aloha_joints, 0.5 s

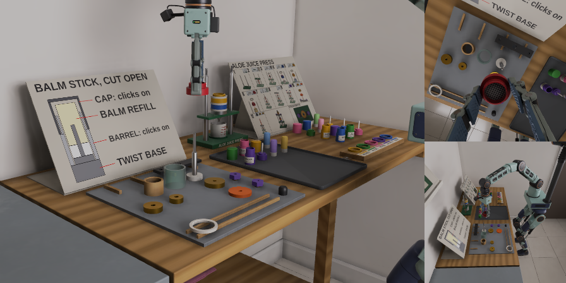R joints -28 48 9 59 -7 73 -3, 563 347 266, 0 1 -100, 64 -77 -1, 54. Torso joints 384. Base. Camera -271 1207 441, 65 -72 -26, -74 -67 1
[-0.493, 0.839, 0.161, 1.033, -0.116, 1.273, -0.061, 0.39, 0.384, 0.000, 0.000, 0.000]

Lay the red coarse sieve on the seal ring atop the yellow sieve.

[-0.336, 0.864, 0.153, 0.843, -0.115, 1.435, -0.254, 0.35, 0.384, 0.000, 0.000, 0.000]
